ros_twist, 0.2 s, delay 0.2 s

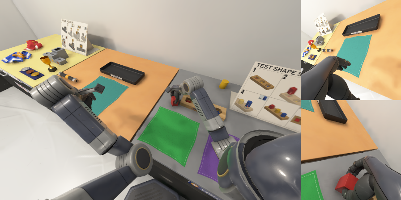R 544 -315 51, 0 0 -100, 99 -12 0, 32, tips 15 18 124, 24 65 125, 6 65 125, -10 40 62, -21 39 56. L 499 138 176, 0 0 -100, -100 0 0, 96, tips 15 12 123, 21 -106 124, 4 -106 125, -13 -107 122, -28 -104 102. Base. Camera 109 -24 588, 64 -19 -74, -29 -96 0

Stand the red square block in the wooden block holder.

right_twist: {linear: {x: -0.020, y: -0.120, z: 0.134}, angular: {x: 0.00, y: 0.00, z: -0.82}}
right_gripper: {position: 0.017}
right_thumb: {thumb_x: 0.000, thumb_y: 0.000, thumb_z: 0.000}
right_index: {index_x: 0.000, index_y: 0.000, index_z: 0.000}
right_middle: {middle_x: 0.000, middle_y: 0.000, middle_z: 0.000}
right_ring: {ring_x: 0.000, ring_y: 0.000, ring_z: 0.000}
right_little: {little_x: -0.001, little_y: 0.003, little_z: -0.005}
left_twist: {linear: {x: 0.000, y: 0.000, z: 0.000}, angular: {x: 0.00, y: 0.00, z: 0.00}}
left_gripper: {position: 0.096}
left_thumb: {thumb_x: 0.000, thumb_y: 0.000, thumb_z: 0.000}
left_index: {index_x: 0.000, index_y: 0.000, index_z: 0.000}
left_middle: {middle_x: 0.000, middle_y: 0.000, middle_z: 0.000}
left_ring: {ring_x: 0.000, ring_y: 0.000, ring_z: 0.000}
left_little: {little_x: 0.000, little_y: 0.000, little_z: 0.000}
cmd_vel: {linear: {x: 0.000, y: 0.000}, angular: {z: 0.00}}
